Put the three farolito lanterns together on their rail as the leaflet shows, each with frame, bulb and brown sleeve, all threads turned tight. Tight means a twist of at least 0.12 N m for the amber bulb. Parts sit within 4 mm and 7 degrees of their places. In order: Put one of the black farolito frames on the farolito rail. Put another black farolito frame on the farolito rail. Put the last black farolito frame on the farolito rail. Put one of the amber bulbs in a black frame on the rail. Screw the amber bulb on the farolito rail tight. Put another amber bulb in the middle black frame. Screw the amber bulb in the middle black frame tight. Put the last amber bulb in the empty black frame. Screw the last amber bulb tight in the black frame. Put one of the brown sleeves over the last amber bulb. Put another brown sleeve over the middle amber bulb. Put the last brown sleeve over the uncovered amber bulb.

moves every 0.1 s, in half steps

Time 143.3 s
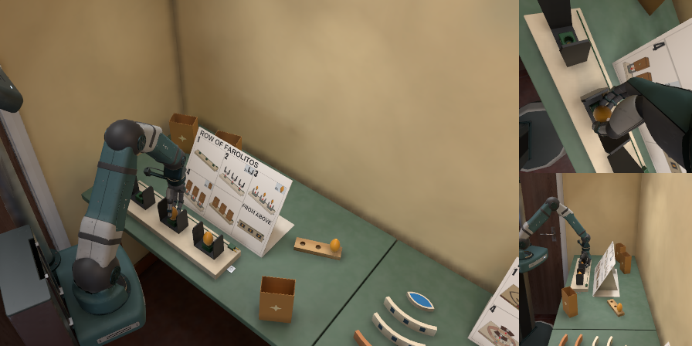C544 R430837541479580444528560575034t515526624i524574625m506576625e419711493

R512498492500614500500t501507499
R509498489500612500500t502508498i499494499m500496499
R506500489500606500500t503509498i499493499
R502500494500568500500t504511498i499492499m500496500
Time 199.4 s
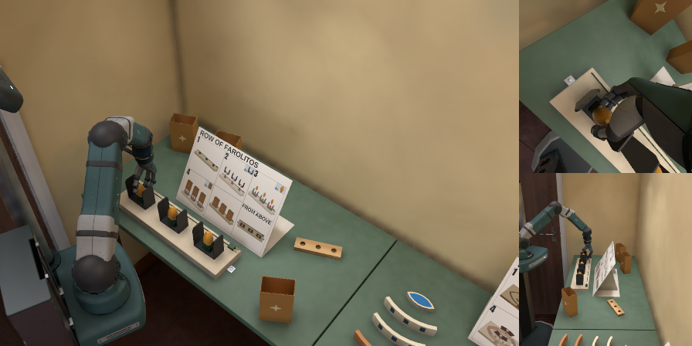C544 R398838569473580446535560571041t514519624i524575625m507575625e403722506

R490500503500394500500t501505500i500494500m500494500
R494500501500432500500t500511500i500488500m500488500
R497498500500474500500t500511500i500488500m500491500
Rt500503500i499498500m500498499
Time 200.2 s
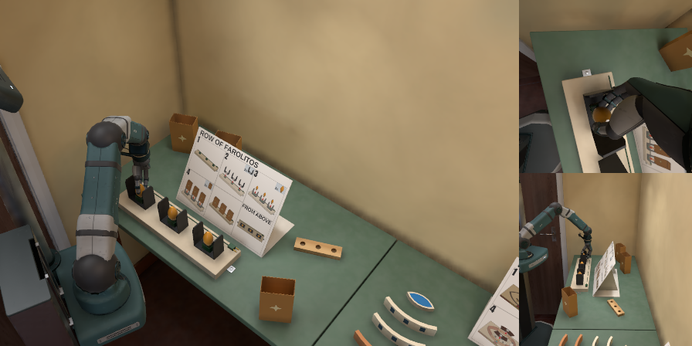C544 R397838569494580440508560579031t514525624i524570625m506571625e402724507

R508498496500588500500t503529490m500483494
R512498494500610500500
R512498492498614499500t510529491m500482494
R512498489497616500500
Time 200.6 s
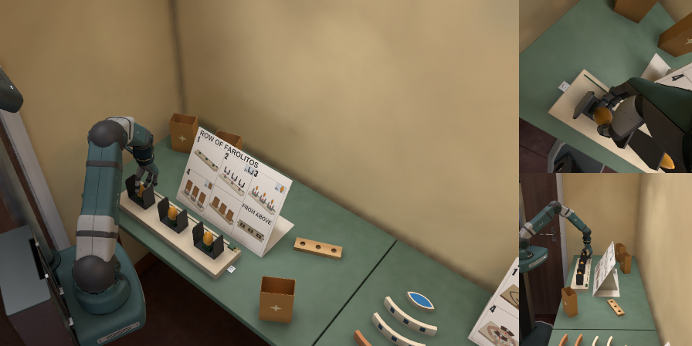C544 R398838569454580461561560552028t504527623i526569625m507571625e404721505

R508498486497610500500t517527491m499481493
R503500490498572499500t519526491i496484495
R497500498500530500500t521526491i495483494m499484494
hold
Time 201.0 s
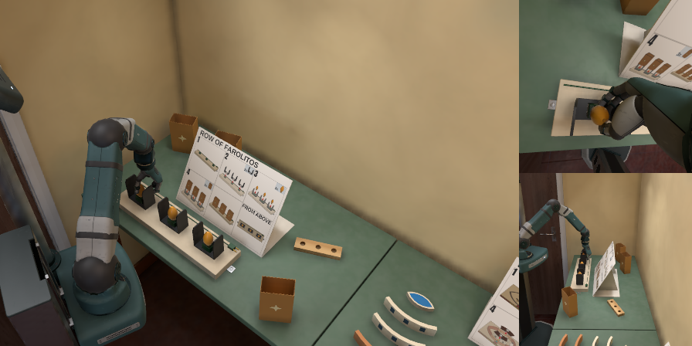C544 R399838567442580483577560523024t504530622i526570625m506567624e405717502

R493500505t522524492i495481494m499487495
Rt516519495i497485496m500490496
Rt506506499i499495499m500497499
R493498505t500499500i500501500m501501500
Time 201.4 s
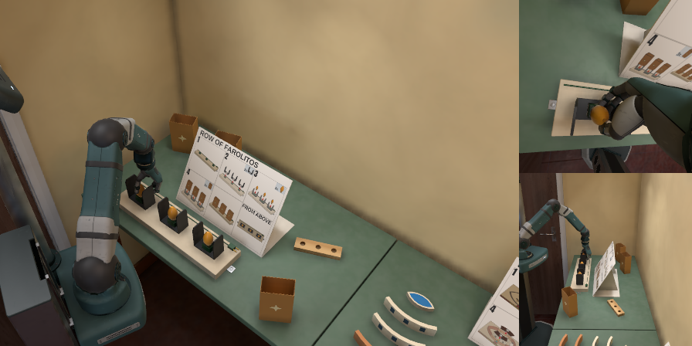C544 R399837568442580483577560522025t503530622i526571625m506568625e405717502

Rt500497500i500503500m500503500
Rt501494500i500504500m500504500
Rt507489502i499505500m500506500
R499500502t510490502i498505499m501506500
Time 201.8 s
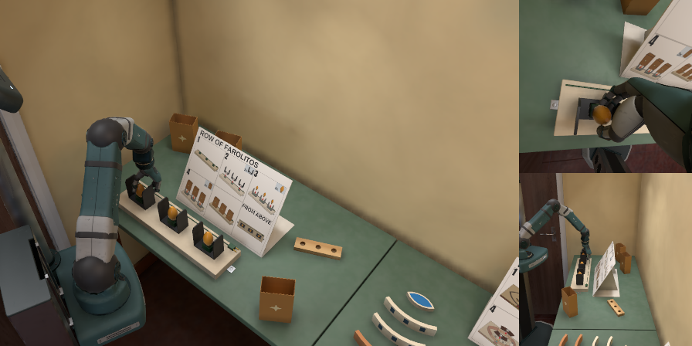C544 R398837568442580483577560522039t507522623i525577626m506575625e404718502

R502498501t509494502i499500500m501505500
R503488500i499498500m501501500
R501472498t503500500m500498500
R498448499t502501500
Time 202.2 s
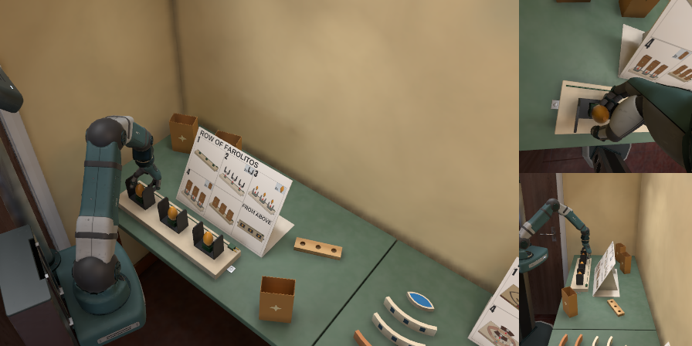C544 R398833568442580483577560522044t514518624i524577625m507577625e404716501

R502428497
R518418484497494500500i500498500
R538418469497488500500t500504500i500495500m500495500
R561436449497482500500i500495500
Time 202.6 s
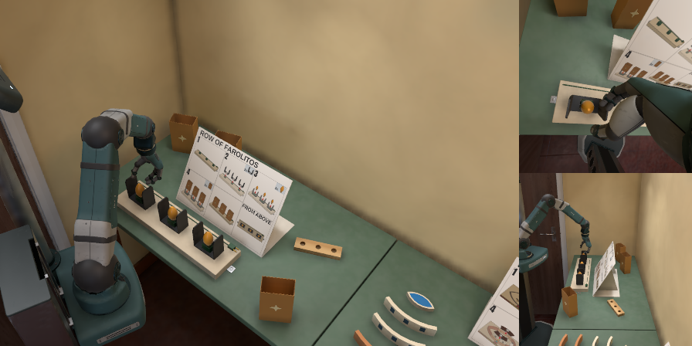C544 R403817564443580480575560526038t515520624i524573625m506574625e406708493

R578456434497478500500i500495500m500496500
R587476426496476502500t500503500i500497500m500496500
R590488426496474502500t500499500i500499500m500500501
R591496424496474502500t501503500i500498500m500498500
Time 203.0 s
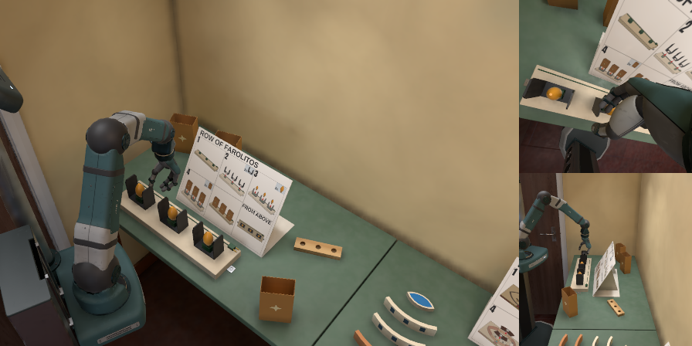C544 R422812548447579469569562537033t515522624i524569625m506570626e412701482

R591498424498474503500t500502500i500499500m500499500
R592500423496474505500t500503500i500498500m500498499
R590500423496474505500t500501500i500501500m500499500
R590500423496474505500i500501500
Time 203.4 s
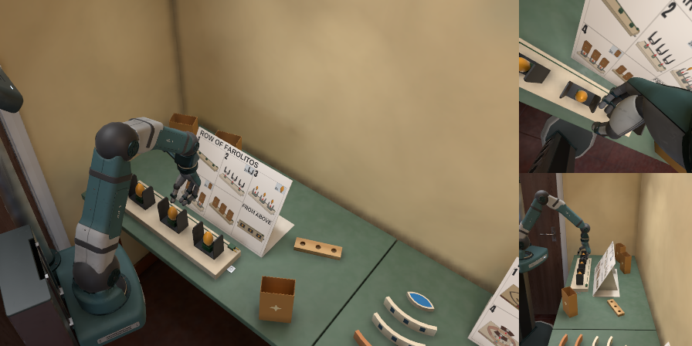C544 R441812531452577458560564548029t515525624i524568625m506569625e419698475

R590500423499474504500i500501500
R591500424499474504500
R590500426499474504500
R590500426501474506500
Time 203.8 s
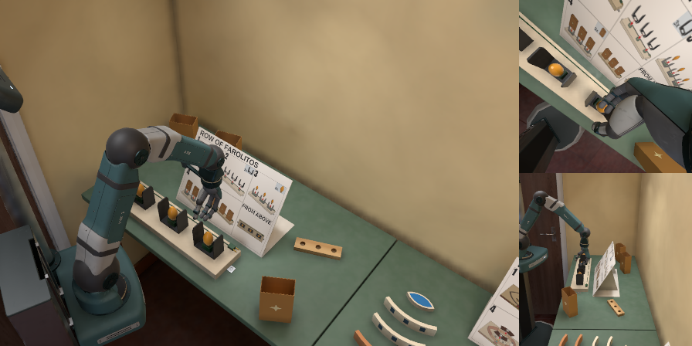C544 R461812515458575449548566558029t515525624i524569625m506569625e427698470

R588500425501474506500
R590500423501474506500
R590498426502474507500
R590498426502474507500
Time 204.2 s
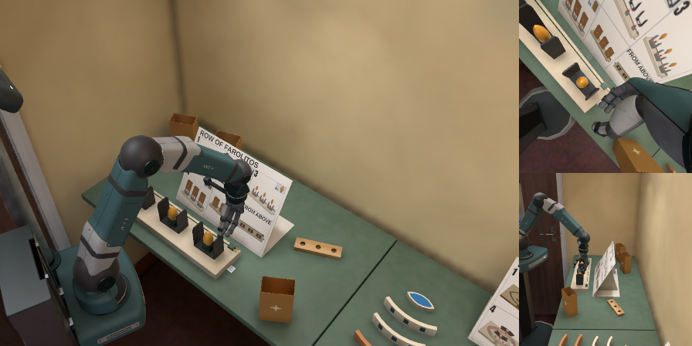C544 R477812500464574443535567565029t515525624i524569625m506569625e435699465

R590500426503474505500
R590500426503474505500
R590500426503474505500
R590500426503474505500
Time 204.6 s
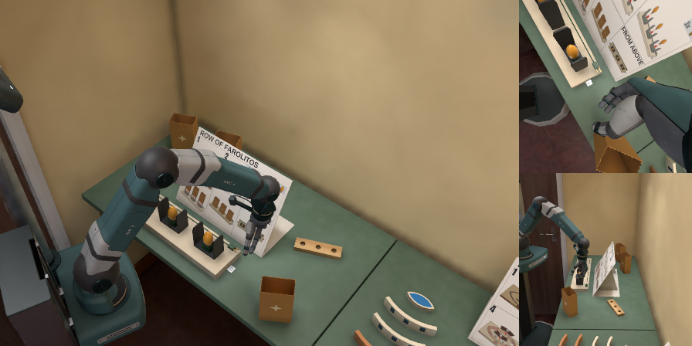C544 R499811481472574439518567572029t515525624i524569625m506569625e445703460

R589498427505474507500
R582498432505476504500
R573500441505478504500
R553500456503484502500
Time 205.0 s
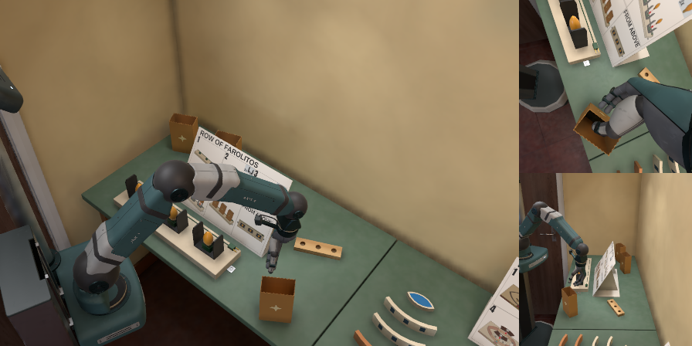C544 R514811468479575437504565576029t515525624i524569625m506569625e455708454

R535500472502490501500
R516498490
R504500498500498500500
hold
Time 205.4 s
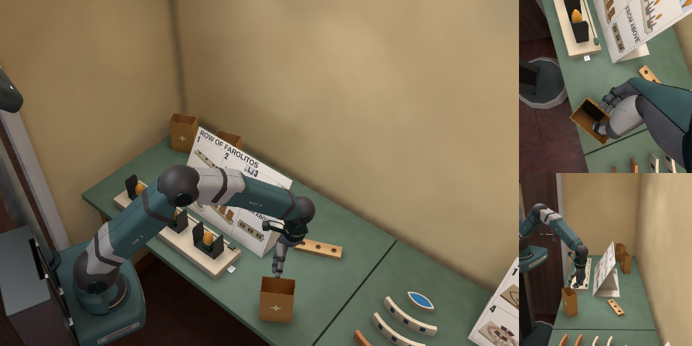C544 R519811464482575437500564577029t515525624i524569625m506569625e458710453

hold
hold
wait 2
R505512507
R508526509t500505500i500494500m500494500
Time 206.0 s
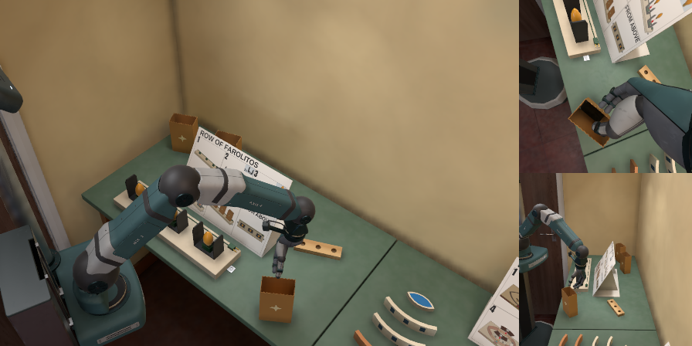C544 R520813465482575437500564577029t515525624i524569625m506568625e458711453

R508544509t500501500i500498500m500499500
R505556504t500505499i500497499m500498499
R503552500t500503500i500495500m500495500
R501540498i500496500m500496500
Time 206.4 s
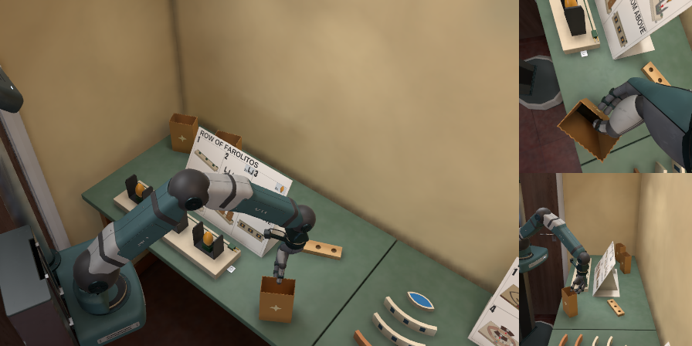C544 R521823466481575437500564577019t515530624i524563625m506563625e463716455

R498522499t500502500i500496500m500496500
Rt500503500i500496500m500496500
hold
Rt500503500i500495500m500495500
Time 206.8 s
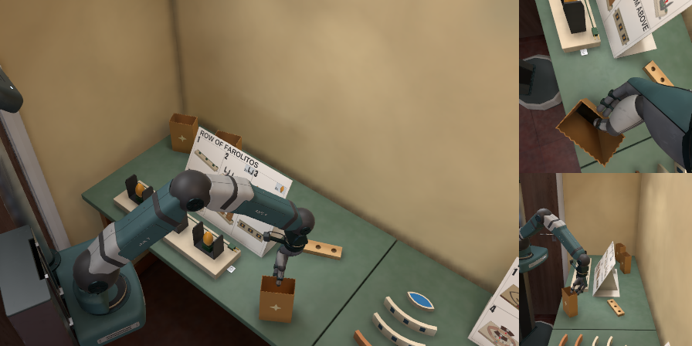C544 R520825466482575437500564577012t515532624i524559625m506559625e464717455

Rt500498500i500495500m500495500
Ri500494500m500500499
Ri500494500m500501500
Rt500503500i499499500m500498500
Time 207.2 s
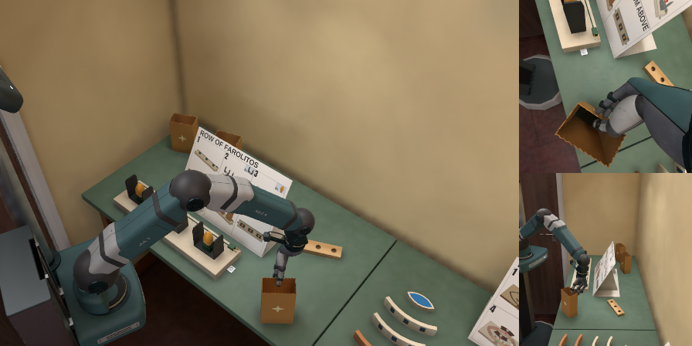C544 R520825466482575437500564577011t515530624i524554626m506558625e464717455

Rt500508499i499499499m500495499
Rt501511498i499497498m500494498
Ri499496498
Rt501508498i499494498m499495499
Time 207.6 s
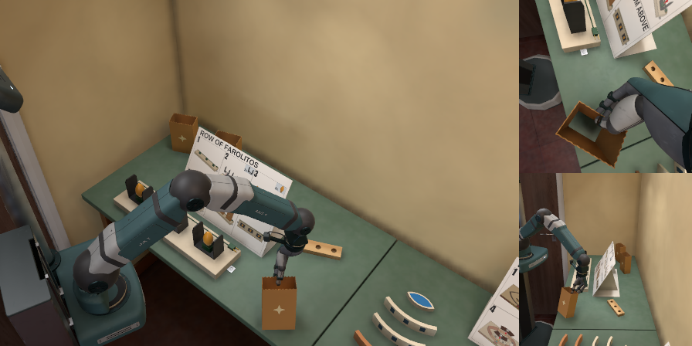C544 R520825466482575437500564577001t516537623i523552625m507554625e464717455

hold
Rt500506498i499495498m500495498
Rt500507498i499495498
Rm500496498
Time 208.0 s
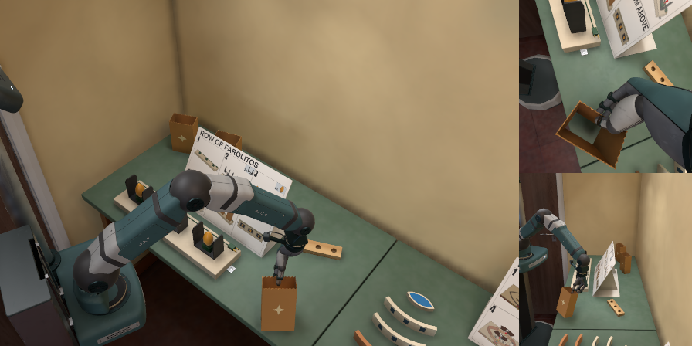C544 R520825466482575437500564577000t515537623i523550624m507552625e464717455

R500496500i499496499
R500490500
R500486500
R500484500
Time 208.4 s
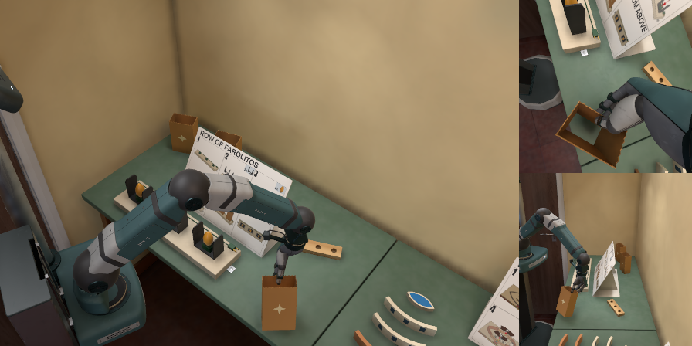C544 R520823465482575437500564577000t515537623i523550625m507552625e463716455

R502488501
hold
hold
hold
R499490502t500506499
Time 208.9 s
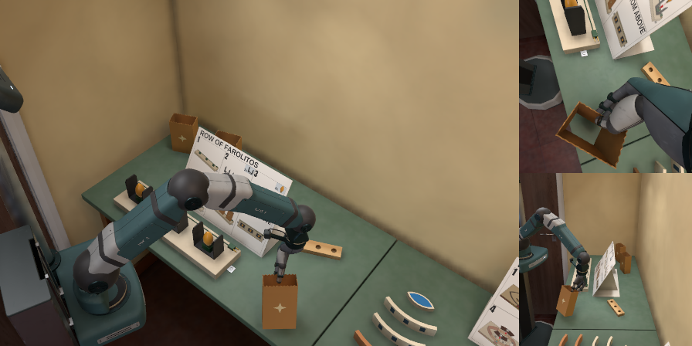C544 R521822466482575437500564577000t515537623i523550625m507552625e463716455

R497480500t500505499i500497499m500497499
R491478505t500504499
R483482512500502497500i500498499
R466478524498506496500
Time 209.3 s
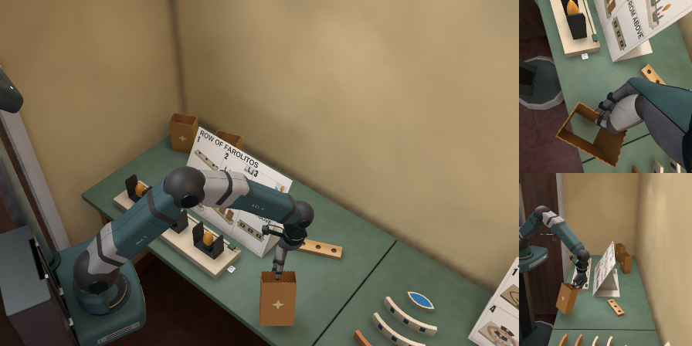C544 R519818467482576437501564577000t515536624i524550625m507552625e460713455

R447470534499508494500t500504499m499498499
R427460547499510492500t500503499i499499500
R418456552499512492500
R412454555499514492500
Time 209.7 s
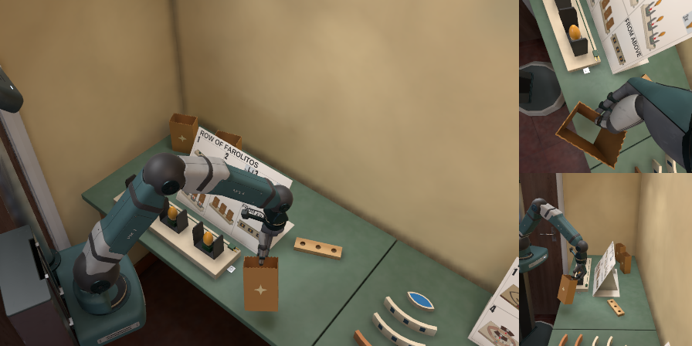C544 R505811476482576438510564576001t515536624i524551625m506552625e448703457

R414456557502514491500
R414460559502514491500
R414462562503514493500
R415464565503514493500
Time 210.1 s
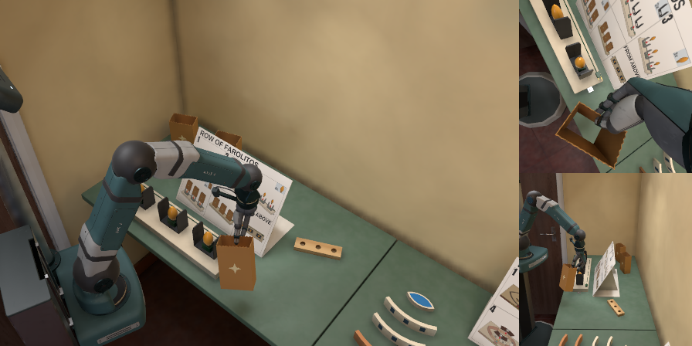C544 R487802489481579441522562576001t515536624i523551625m506552625e432695456

R416466566505514494500
R418470568505514494500
R418472570507514495500
R419474573507514495500
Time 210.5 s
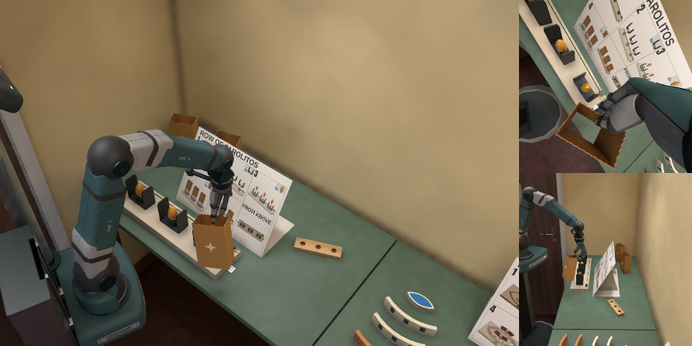C544 R472797501480582446531558576001t515536624i523551625m506552625e420691455

R417476575508514496500
R419478579510516497500
R421482580510516497500
R419484582511514499500
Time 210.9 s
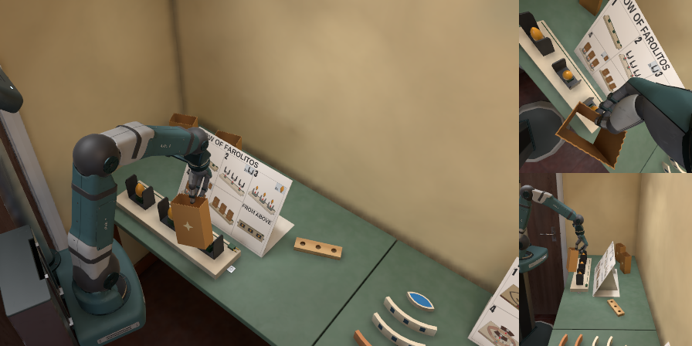C544 R455792517477585453540552575001t515536624i523551625m506552625e413690455

R421486583511514499500
R423488584512514502500
R421490586512514502500
R423492587513514503500
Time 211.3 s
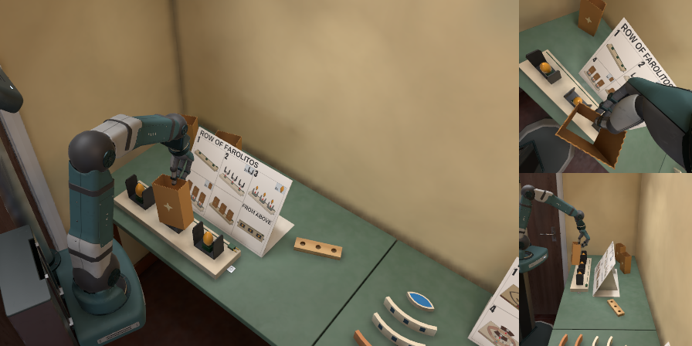C544 R439789534473589462547546575001t515536624i523551625m506552625e410690458

R423494587512514504500
R425496588512514504500
R426498589513514506500
R426500589513514506500
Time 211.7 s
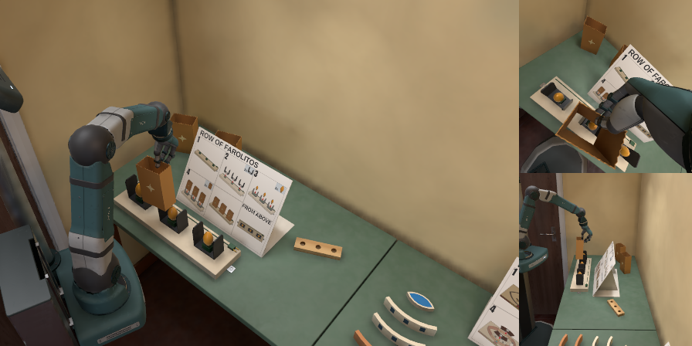C544 R422788554467591474554541574001t515536624i523551625m506552625e408692466

R427502588512512507500
R435504581511512506500
R445506572509510507500
R460504553506508505500
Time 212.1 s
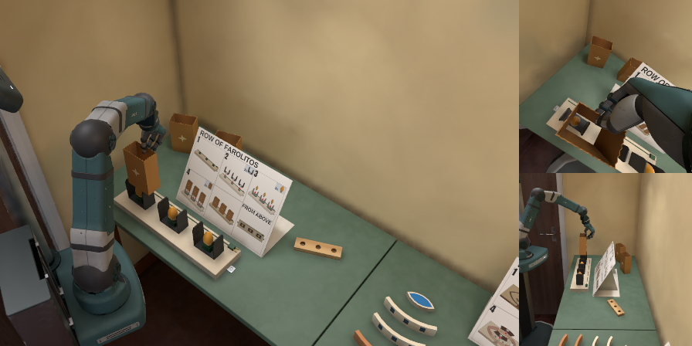C544 R409789571461591483558538572001t515536624i523551625m506552625e406696476

R473502534505504504500
R486502517
R493500505
R497500500502502501500
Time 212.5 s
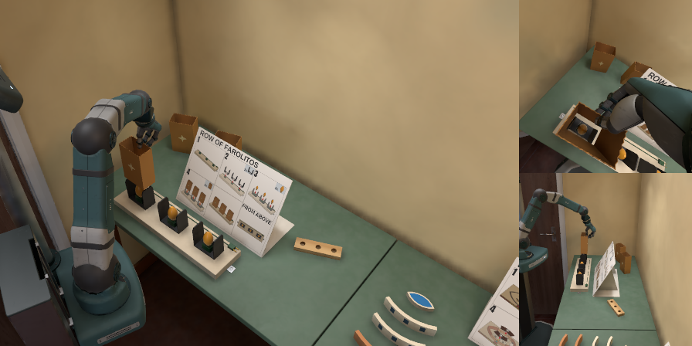C544 R405790576459590486559538572001t515536624i523551625m506552625e405698479

hold
hold
hold
hold
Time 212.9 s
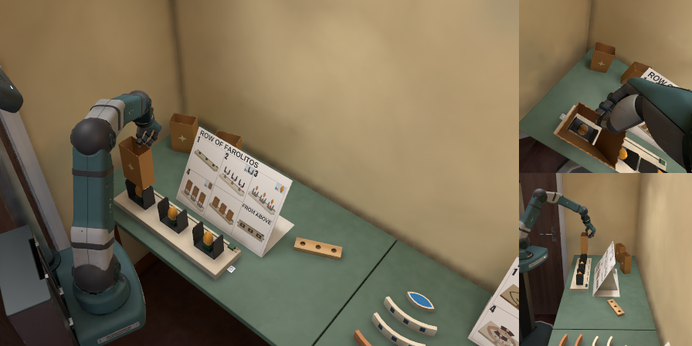C544 R405790576459590487559537571001t515536624i523551625m506552625e405698479

R495504493
R490510490502500501500
R492518491
R498526496
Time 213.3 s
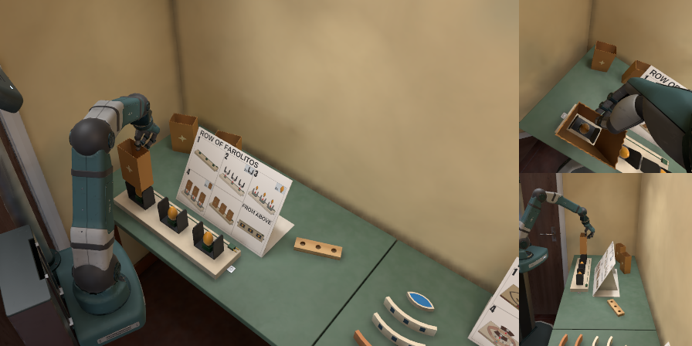C544 R404792575459590487559537572001t515536624i523551625m506552625e405698478

R500532500
R500536500
R498536499
R500534497502502501500
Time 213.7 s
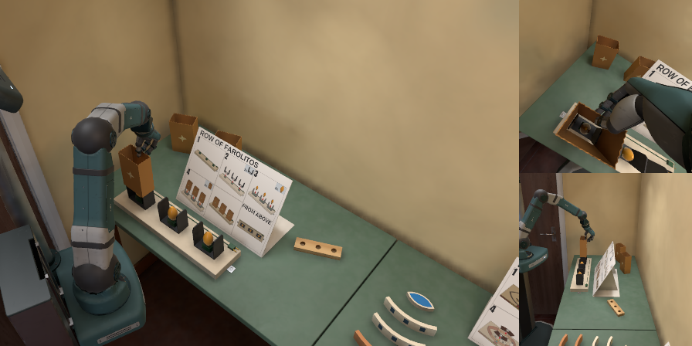C544 R404798575459590487559537572001t515536624i523551625m506552625e405699481

R500522500
R500508500
hold
hold
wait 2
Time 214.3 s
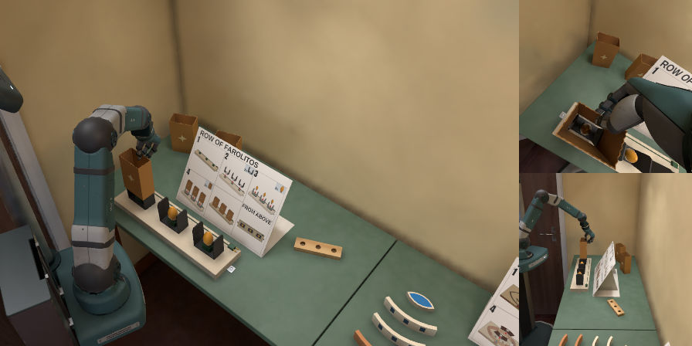C544 R404802575458590488560537571001t515536624i523551625m506552625e405700482

hold
R498512499
R498526499
R498538499
R497544500499502502500
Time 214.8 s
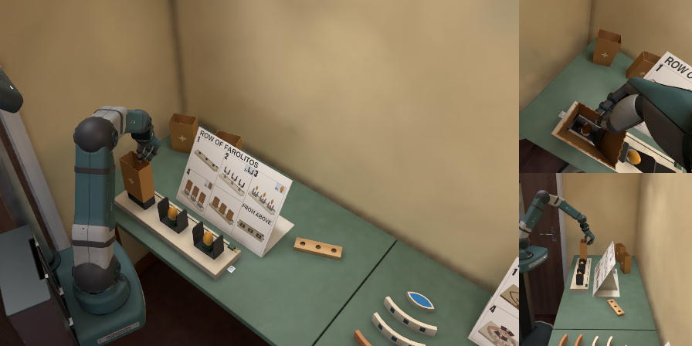C544 R403805575458590488560537571001t515536624i523551625m506552625e405701484

R497546500
R500544500
R501534498
R502526497
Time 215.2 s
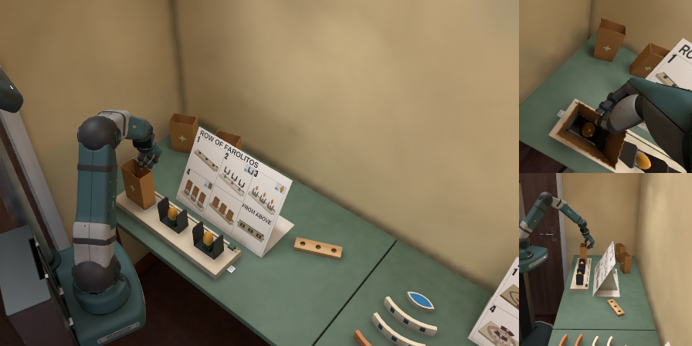C544 R403816575458590488560538571001t515536624i523551625m506552625e405704488

hold
R503504500
Rt501505499
R500502500500500500500
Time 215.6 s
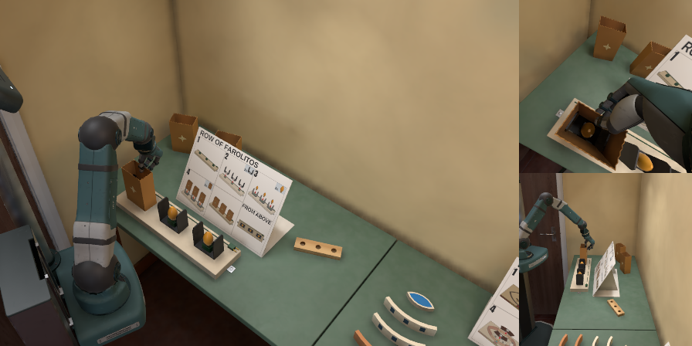C544 R404817575458590488560537571000t515536624i523550625m506552625e405705489

Rt500504499m500499500
Rt500501500i500499500
Rt500499500i500501500m500501500
Rt500497500i500504500m500503500
Rt500495500i500507501m500506500
Rt500486500i500516501m500516501
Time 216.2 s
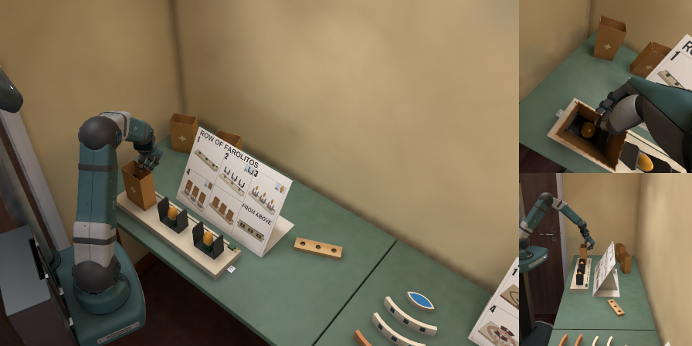C544 R403817575458590488560537571007t515533624i523554625m506555625e405705489

R500498500t500489500
Rt500493500i500511499m500510500
Rt500501500
hold
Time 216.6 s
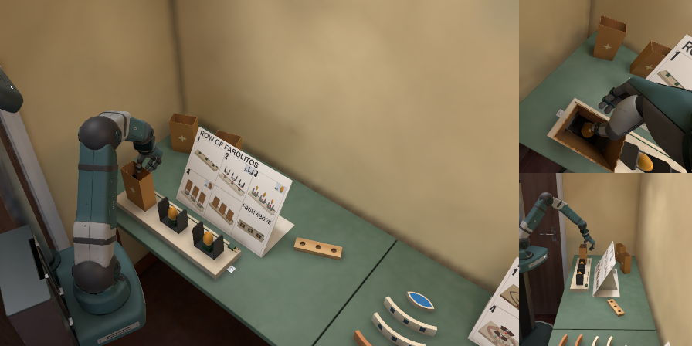C544 R403817575458590488560537571031t515523624i523568625m506569625e405705489

R500492500
R500480500
R501468498
R501462498
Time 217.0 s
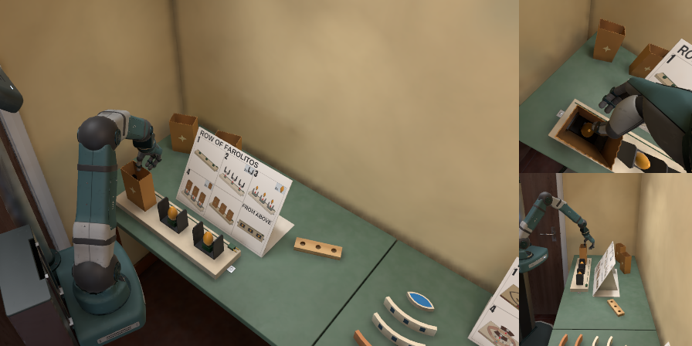C544 R403813575458590488560537571029t515525624i523569625m506569625e405703487

R510464490
R527474476501500498500
R550480453502502497500
R572484435502504494500
